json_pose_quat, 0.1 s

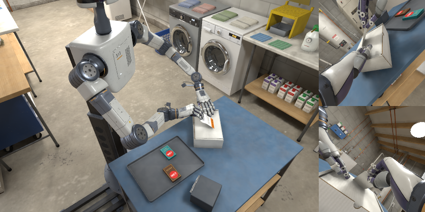R 513 110 949, 79 24 -56, 49 29 82, 0, tips 15 41 124, 20 52 126, 4 51 125, -12 47 122, -28 49 110. L 489 254 845, 11 -19 -98, -62 76 -22, 30, tips 56 -104 74, 27 -143 97, 5 -154 102, -18 -144 98, -40 -123 85. Base. Camera 651 -788 1860, -30 67 -68, 93 36 -5
{"right": {"position": [0.513, 0.110, 0.949], "rotation": [0.304, 0.477, 0.743, 0.358], "gripper": 0.000, "thumb": [0.015, 0.041, 0.124], "index": [0.020, 0.052, 0.126], "middle": [0.004, 0.051, 0.125], "ring": [-0.012, 0.047, 0.122], "little": [-0.028, 0.049, 0.110]}, "left": {"position": [0.489, 0.254, 0.845], "rotation": [0.018, -0.331, 0.937, -0.108], "gripper": 0.030, "thumb": [0.056, -0.104, 0.074], "index": [0.027, -0.143, 0.097], "middle": [0.005, -0.154, 0.102], "ring": [-0.018, -0.144, 0.098], "little": [-0.040, -0.123, 0.085]}, "base": [0.000, 0.000, 0.000]}

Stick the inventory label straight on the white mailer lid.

{"right": {"position": [0.514, 0.110, 0.949], "thumb": [0.017, 0.054, 0.119], "index": [0.020, 0.044, 0.122], "middle": [0.005, 0.047, 0.123]}, "left": {"position": [0.487, 0.254, 0.838], "rotation": [0.008, -0.330, 0.939, -0.095], "gripper": 0.026, "middle": [0.005, -0.146, 0.110], "ring": [-0.017, -0.141, 0.101]}}
